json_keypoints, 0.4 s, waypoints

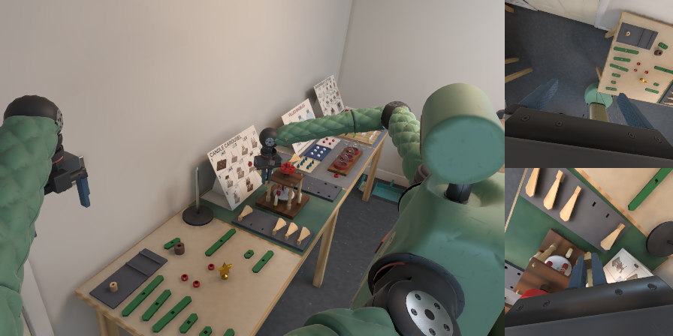R 717 -535 205, -1 1 -100, 64 77 0, 11. L 742 363 575, 0 0 -100, 0 -100 0, 110. Base. Camera 129 680 1051, 41 -76 -50, -86 -51 6
{"right": {"points": [718.3, -536.0, 324.7, 707.2, -546.9, 204.7, 727.0, -522.9, 204.8]}, "left": {"points": [741.7, 362.4, 694.6, 741.5, 297.7, 574.4, 741.5, 427.7, 574.8]}, "base": [0.0, 0.0, 0.000]}

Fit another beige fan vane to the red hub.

{"right": {"points": [713.6, -589.8, 368.5, 710.2, -599.8, 248.5, 714.9, -580.3, 248.4]}, "left": {"points": [741.8, 362.2, 694.5, 741.6, 297.6, 574.4, 741.6, 427.6, 574.7]}}
